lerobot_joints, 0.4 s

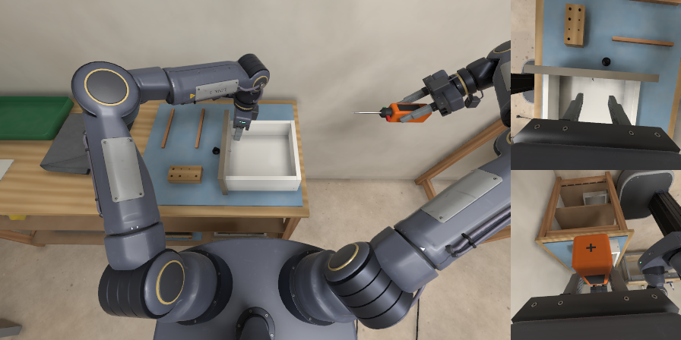R joints 45 44 26 45 4 104 67, 506 -427 280, 0 69 -72, -100 0 0, 42. L joints -1 56 42 79 119 -87 -34, 517 59 182, 1 23 -97, 100 -1 0, 46. Torso joints 568. Base. Head 0 60. Camera 41 -2 745, 50 0 -87, 0 -100 0
{"right_j1.pos": 45.1, "right_j2.pos": 43.5, "right_j3.pos": 25.7, "right_j4.pos": 45.5, "right_j5.pos": 4.3, "right_j6.pos": 103.8, "right_j7.pos": 66.6, "right_grip.pos": 38, "left_j1.pos": -1.4, "left_j2.pos": 56.5, "left_j3.pos": 41.8, "left_j4.pos": 78.9, "left_j5.pos": 119.1, "left_j6.pos": -86.7, "left_j7.pos": -33.8, "left_grip.pos": 42, "t1.pos": 567.9, "forward.pos": 0.0, "left.pos": 0.0, "turn_left.pos": 0.0, "pan.pos": 0.1, "tilt.pos": 59.9}

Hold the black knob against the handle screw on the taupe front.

{"right_j1.pos": 45.1, "right_j2.pos": 43.6, "right_j3.pos": 25.7, "right_j4.pos": 45.3, "right_j5.pos": 4.3, "right_j6.pos": 104.0, "right_j7.pos": 66.6, "right_grip.pos": 29, "left_j1.pos": 13.8, "left_j2.pos": 53.3, "left_j3.pos": 49.3, "left_j4.pos": 83.9, "left_j5.pos": 125.2, "left_j6.pos": -74.4, "left_j7.pos": -42.2, "left_grip.pos": 42, "t1.pos": 568.0, "forward.pos": 0.0, "left.pos": -0.2, "turn_left.pos": 0.0, "pan.pos": 0.2, "tilt.pos": 59.8}
